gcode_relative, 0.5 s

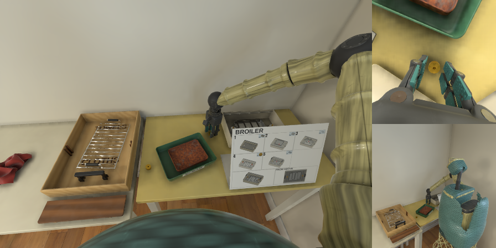R 740 -199 34, -1 0 -100, 91 42 -1, 40. Base. Head -4 47. Camera 131 -6 766, 68 -5 -73, -7 -100 0

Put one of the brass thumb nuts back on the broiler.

G91 G1 X0.5 Y0.3 Z-10.9
